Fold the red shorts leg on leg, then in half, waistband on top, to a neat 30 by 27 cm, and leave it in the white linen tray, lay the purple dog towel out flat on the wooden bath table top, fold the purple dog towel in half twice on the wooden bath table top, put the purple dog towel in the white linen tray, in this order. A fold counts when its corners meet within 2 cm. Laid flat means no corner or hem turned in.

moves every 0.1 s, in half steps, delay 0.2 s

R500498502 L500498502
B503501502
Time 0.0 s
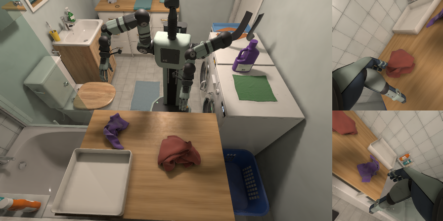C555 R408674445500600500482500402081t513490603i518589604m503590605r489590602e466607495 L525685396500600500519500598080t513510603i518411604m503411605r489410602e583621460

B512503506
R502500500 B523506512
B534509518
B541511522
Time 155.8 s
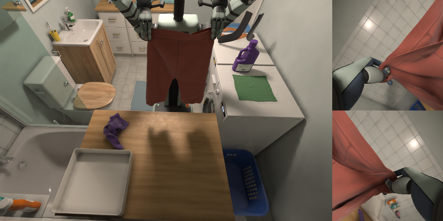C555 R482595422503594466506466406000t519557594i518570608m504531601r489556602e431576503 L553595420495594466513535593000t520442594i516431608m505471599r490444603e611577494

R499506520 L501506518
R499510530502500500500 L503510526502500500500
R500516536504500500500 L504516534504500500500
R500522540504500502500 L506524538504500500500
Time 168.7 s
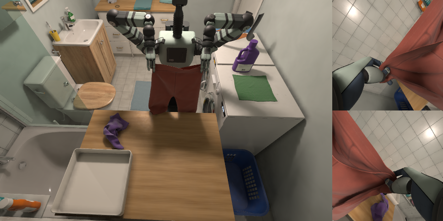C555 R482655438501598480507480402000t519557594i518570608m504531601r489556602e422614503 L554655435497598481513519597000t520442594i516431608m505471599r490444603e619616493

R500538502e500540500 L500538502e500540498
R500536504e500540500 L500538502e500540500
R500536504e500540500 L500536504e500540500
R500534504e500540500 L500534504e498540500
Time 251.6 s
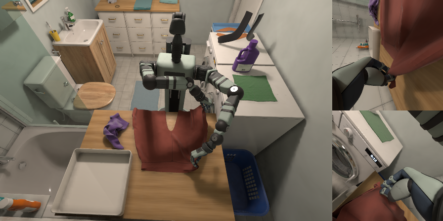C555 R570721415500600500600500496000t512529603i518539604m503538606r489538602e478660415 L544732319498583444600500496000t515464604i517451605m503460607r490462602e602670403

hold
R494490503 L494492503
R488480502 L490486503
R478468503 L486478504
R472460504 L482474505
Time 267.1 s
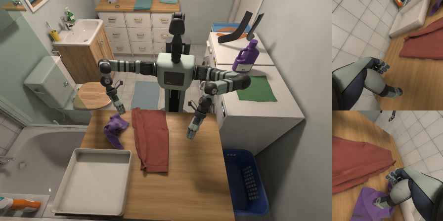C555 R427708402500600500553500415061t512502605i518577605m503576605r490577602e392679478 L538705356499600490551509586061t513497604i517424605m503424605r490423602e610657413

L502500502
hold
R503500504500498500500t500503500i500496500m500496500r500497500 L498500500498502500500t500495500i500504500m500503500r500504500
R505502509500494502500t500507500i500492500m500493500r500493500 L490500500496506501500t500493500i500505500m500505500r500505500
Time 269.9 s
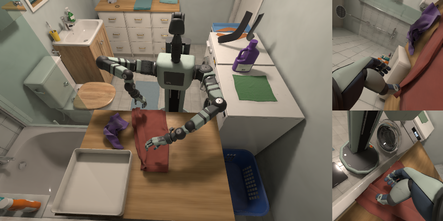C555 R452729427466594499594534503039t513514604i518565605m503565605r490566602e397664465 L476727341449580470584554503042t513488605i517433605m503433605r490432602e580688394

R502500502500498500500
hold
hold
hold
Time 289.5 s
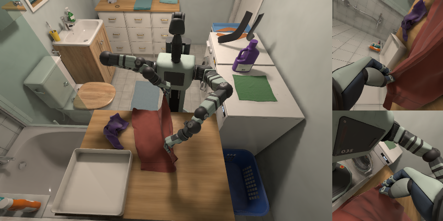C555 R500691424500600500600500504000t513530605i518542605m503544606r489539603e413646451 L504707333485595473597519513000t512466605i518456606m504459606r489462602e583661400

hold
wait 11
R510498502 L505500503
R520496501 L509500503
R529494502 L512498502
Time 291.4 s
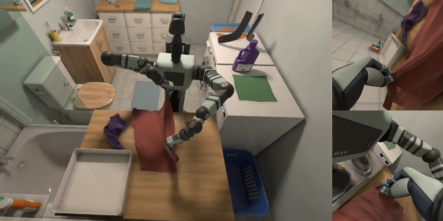C555 R507690424500600500600500504000t513530605i518542605m503544606r489539603e418643447 L507708333485595473597519513000t512466605i518456606m504459606r489462602e585661400

R523496503 L509498503
R512498502 L505498503
R505498503
hold
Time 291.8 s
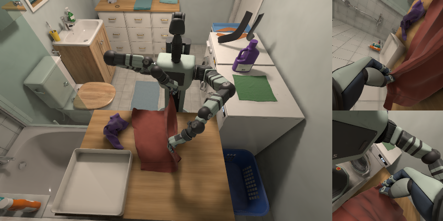C555 R513689424500600500600500504000t513530605i518542605m503544606r489539603e422641445 L509708333485595473597519513000t512466605i518456606m504459606r489462602e586661400

hold
L500498502
hold
hold
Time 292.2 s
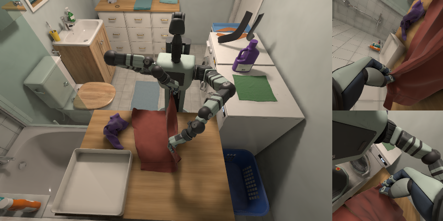C555 R513689424500600500600500504000t513530605i518542605m503544606r489539603e422641445 L509708333485595473597519513000t512466605i518456606m504459606r489462602e587661401

hold
hold
R498500502
hold
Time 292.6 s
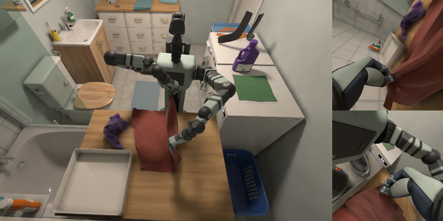C555 R513689424500600500600500504000t513530605i518542605m503544606r489539603e422641445 L509708333485595473597519513000t512466605i518456606m504459606r489462602e587661400

R498498502
hold
hold
hold
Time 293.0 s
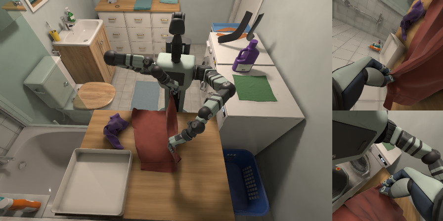C555 R513689424500600500600500504000t513530605i518542605m503544606r489539603e422641445 L509708333485595473597519513000t512466605i518456606m504459606r489462602e587661400

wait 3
Li496528483
R498498502 L498498502
R492494501 L496498503e493510495
R486490500 L494498503
R482490501 L492498503
R480492501 L490498503
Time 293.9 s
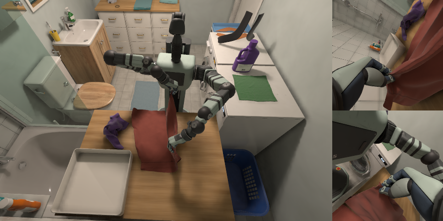C555 R511688424500600500600500504000t513530605i518542605m503544606r489539603e421641446 L509708333485595473597519513000t512466605i518456606m504459606r489462602e586662400

R480496503 L490498503
R480500501 L490500503
R480504501 L490504501
R482506503 L490506501
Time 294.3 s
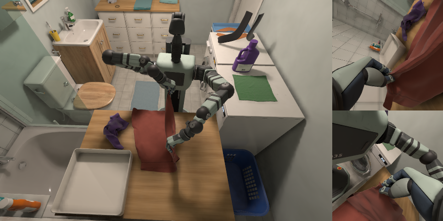C555 R507687423501600500600499504000t513530605i518542605m503544606r489539603e418642449 L506708333485595473597519513000t512466605i518456606m504459606r489462602e584662400

R486508502 L490508503
R490506503
R496502503 L498500502
hold
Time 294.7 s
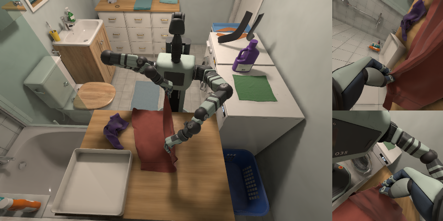C555 R503689423501600500600499504000t513530605i518542605m503544606r489539603e415644451 L504709333485595473597519513000t512466605i518456606m504459606r489462602e583663399

hold
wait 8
R494498503 L499500504
R488498502 L494502503
R482498503 L492502503
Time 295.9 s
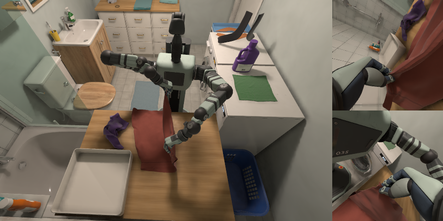C555 R503689423500600500600500504000t513530605i518542605m503544606r489539603e415644451 L504709333485595473597519513000t512466605i518456606m504459606r489462602e583663399

R478496501 L490502503
R480496501 L492502503
R486498502 L494502503
R492498503
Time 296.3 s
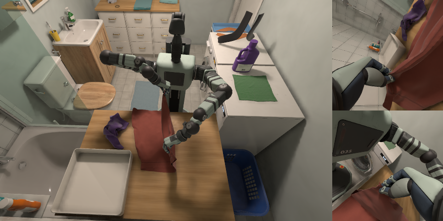C555 R499689423501600500600499504000t513530605i518542605m503544606r489539603e412645453 L502710333485595473597519513000t512466605i518456606m504459606r489462602e582663399

hold
hold
hold
hold
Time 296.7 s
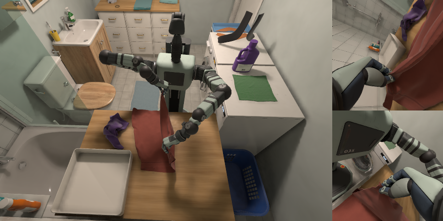C555 R497689423501600500600499504000t513530605i518542605m503544606r489539603e411646454 L502710333485595473597519513000t512466605i518456606m504459606r489462602e581663399

hold
R494500503 L494504503
R484502502e492510501 L490508503498500502500
R476502504e487514506 L484512504499500504500
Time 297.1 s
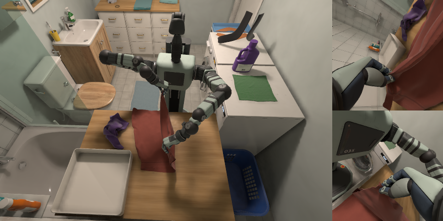C555 R497689423500600500600500504000t513530605i518542605m503544606r489539603e411646455 L501711333485595473597519513000t512466605i518456606m504459606r489462602e581664398

R472502504 L482514503
R472502502 L480516503499502504500
R472502502 L482516503
R476502504 L484514504499500504500
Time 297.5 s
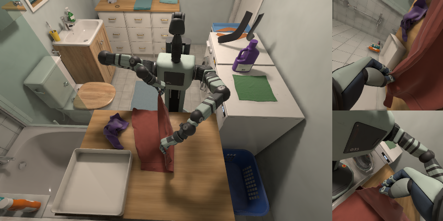C555 R491689423501600500600499504000t513530605i518542605m503544606r489539603e408648456 L498714333483595472597521512000t512466605i518456606m504459606r489462602e580665398

R482502505 L488510504
R492500503
L500500502
hold
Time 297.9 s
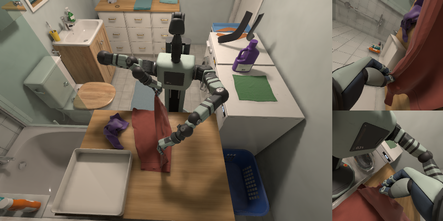C555 R486690423501600500600499504000t513530605i518542605m503544606r489539603e405651460 L494717333480594472596524512000t512466605i518456606m504459606r489462602e579668397

hold
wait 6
L500498502
R496504503500500498500 L498500502
R488510504499500494500 L494502503500500498500
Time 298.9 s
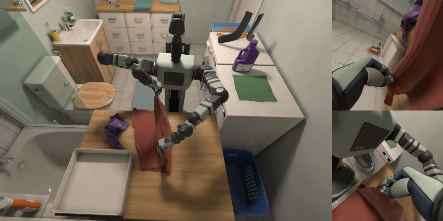C555 R486690423500600500600500504000t513530605i518542605m503544606r489539603e405651460 L494717333480594472596524512000t512466605i518456606m504459606r489462602e578668397

R478516503500500490500 L490504503497500496500
R470520504500500486500 L484504504
R464526505500500484500 L480506503497498496500
R460532504501500482500 L480510503495498495500
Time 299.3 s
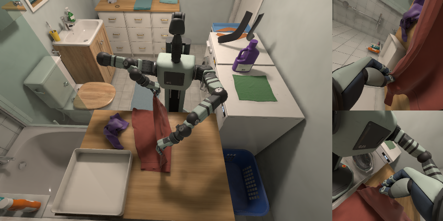C555 R482694423508600500600492504000t513530605i518542605m503544606r489539603e400657464 L492718333482594471597522512000t512466605i518456606m504459606r489462602e576668396

R460534504501500480500 L479510505495500495500
R462534506501500482500 L479512505497500494500
R464534505501500482500 L480512503497498494500
R464536505501500480500 L480512503495498497500
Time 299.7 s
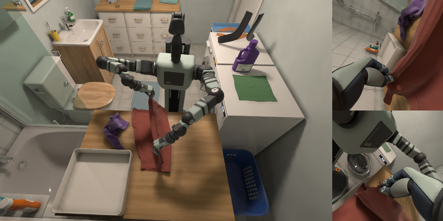C555 R474700424521598501598479504000t513530605i518542606m503544606r489539603e395667470 L487720334486594468597519512000t512466605i518456606m504459606r489462602e572668396

R464536505499500482500 L478514503495498497500
R464536503499500482500 L478514503495498495500
R466536503501498482500 L478514503497498494500
R466538505501498482500 L478516503497498494500
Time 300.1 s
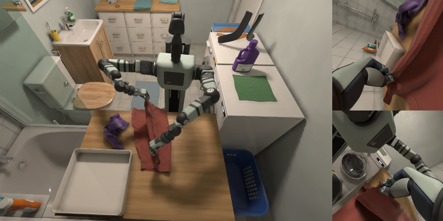C555 R465710424537593501593463504000t513530605i518542606m503544606r489539603e391681480 L482724334490593465598515513000t512466605i518456606m504459606r489462602e565669396

R468538505502500486500i496473483 L478518503497498494500
R468538505500500488500 L476518504497498494500
R468538505500500488500 L476518504497498494500
R470540504500500488500 L476518502497498492500
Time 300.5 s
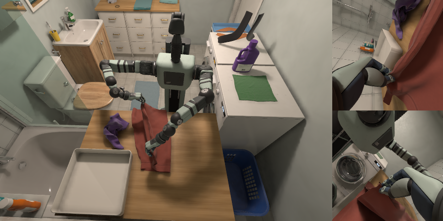C555 R457718425548588502588452504000t513531605i518542606m503544606r489539603e391686485 L476728334495593463598511514000t512466605i518456606m504459606r489462602e557671397

R470542504500500490500 L476520502499496492500
R472540504500500490500 L474522504499496492500
R476536504500500490500 L478522503497498494500
R478532503501500492500 L482516503497498496500
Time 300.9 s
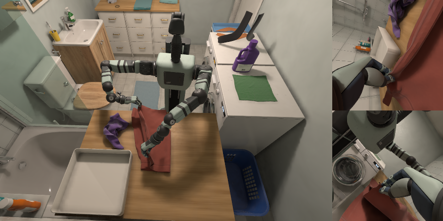C555 R451727425555584502583445504000t513531605i518542606m503544606r489539603e391688486 L471732334500593462599506516000t512466605i518456606m504459606r489462602e550672398

R486524502501500494500 L488512502499498496500
R492516503499500496500 L492508503
R496506503 L496502503498500498500
R500500502500500500500
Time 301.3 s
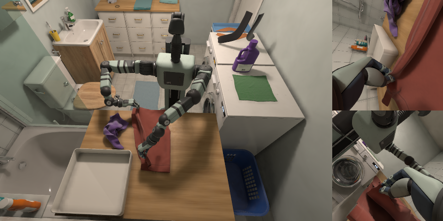C555 R447734425560580502580440503000t513531605i518542606m503544606r489539603e391689485 L467736334504592462599503517000t512466605i518456606m504459606r489462602e541676400

L503498504500500500500
hold
hold
hold
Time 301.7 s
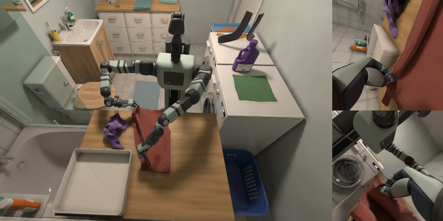C555 R446734425560580502580440503000t513531605i518542606m503544606r489539603e391689485 L467736334505592461599502517000t512466605i518456606m504459606r489462602e541676401

hold
hold
L505498503
hold
L504498501
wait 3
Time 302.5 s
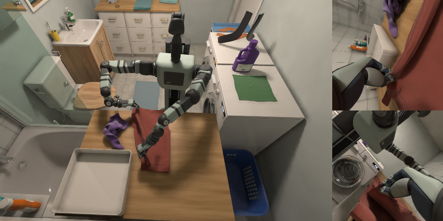C555 R446734425560580502580440503000t513531605i518542606m503544606r489539603e391689485 L467736334505592461599502517000t512466605i518456606m504459606r489462602e541676401

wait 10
R501500504
R499504504 L501502504
R494510503 L497508505
R490518503 L492514503500500502500
R489522506 L490516503
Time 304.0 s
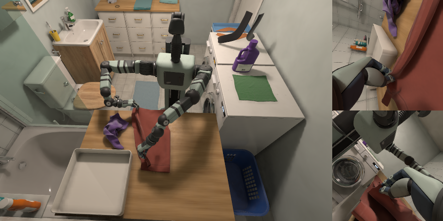C555 R446735426560580502580440503000t513531605i518542606m503544606r489539603e391689485 L466737334504592461599502517000t512466605i518456606m504459606r489462602e540677401

R489522506 L488516504
R489522506 L488514504498502502500
R491520505 L493514505
R495514505 L497512505
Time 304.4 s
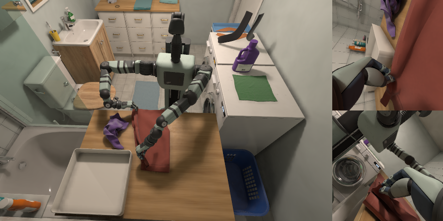C555 R443741426560580502580440503000t513531605i518542606m503544606r489539603e391689483 L463741334503592461599504516000t512466604i518456606m504459606r489462602e537681402

R496506503500500500500 L499504504
hold
hold
hold
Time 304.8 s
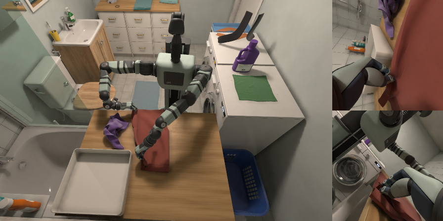C555 R441743426560580502580439503000t513531605i518542606m503544606r489539603e391688482 L462743334503592461599504516000t512466604i518456606m504459606r489462602e535682402

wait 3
Rt506541474i497476487m501488493r500501500 Lt507462475i497525486m501513492r500498500
Rt502523489i499492496m501499497r500508500 L502498502t503480490i498510495m500501496r500492500
Rt500498498i500510499m499511499r500515500 Lt501504499i499491500m500487500r500485500
Rt499488500i500517501m498513500r500516500 L503498504t501514500i500487499m500486499r500485500
Rt499485500i499517499m498514500r501511499 Lt501516501i500485499m500485500r501491500
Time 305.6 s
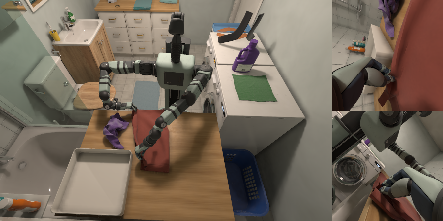C555 R441743426560580502580439503001t514531605i518544606m505546605r489544603e391688482 L462743334503592461599504516000t512466604i517455606m503456606r489457602e535683403

Rm500509500r501508499 Li500490500m500492500r500492500
Rt500495500i500503499m500503500 Lt500505500i500497500m500497500
Rr500503500
Rt500501500 Lt500499500r500499500
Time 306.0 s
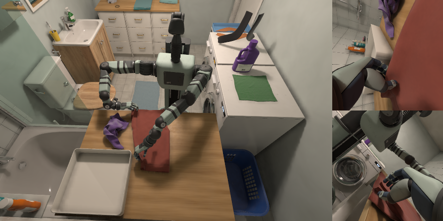C555 R441743427560580502580439503030t512518604i518561605m503560605r490558602e391688482 L462743334503592461599504516026t513480605i517441605m503441605r490444602e535683403

R500496502 L503496504
L501494504
R500496502
R500496502 L501496504
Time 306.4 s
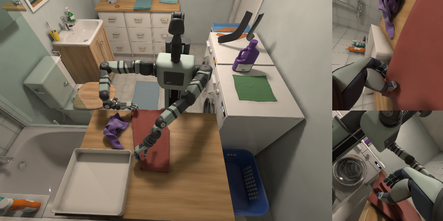C555 R441742427560580502580439503028t513519604i518560605m503560605r490560602e391688482 L461742334503592461599504516025t513480605i518442605m503441605r489442602e535682403

hold
R500498502
hold
hold
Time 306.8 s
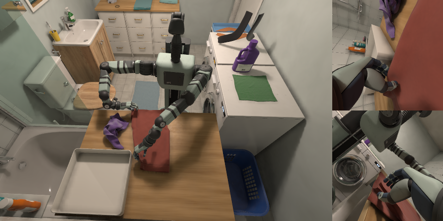C555 R441742427561580502580439503028t513519604i518560605m503560605r490560602e391688482 L461742334503592461599504516025t513479605i518442605m503441605r489442602e534682403

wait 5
R496492503 L503488504
R490486503 L503478504
R484480504 L503470506
R481474505 L505462507
